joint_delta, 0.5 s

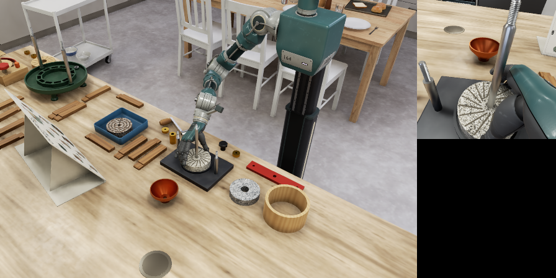R joints 9 37 -27 110 22 -48 59, 538 -115 50, 21 48 -85, 97 -21 12, 96, tips -2 -10 121, 23 120 117, 3 107 126, -16 105 122, -33 115 94. Torso joints 848. Base. Camera 1364 599 1020, -61 -49 -63, -64 77 2

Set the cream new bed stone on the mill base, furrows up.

R501499500500498502499500t501484494i500500501m500520495r498520492l500500500 B500500500
